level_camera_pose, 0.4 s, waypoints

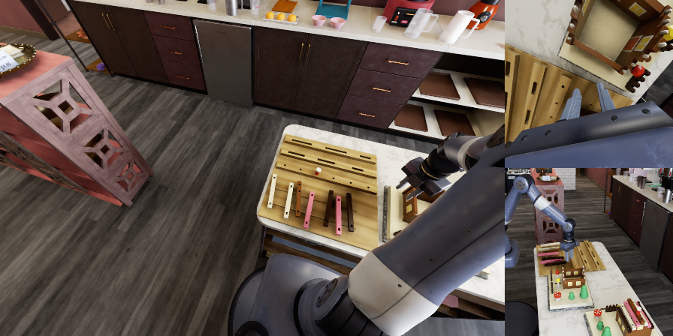R 524 612 328, 0 100 0, 40 0 -92, 32. Base. Camera 752, 0 82 57, 100 0 0
R631653332500600500540500408032 B500500500

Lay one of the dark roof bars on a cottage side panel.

R614660329500600500576500436032
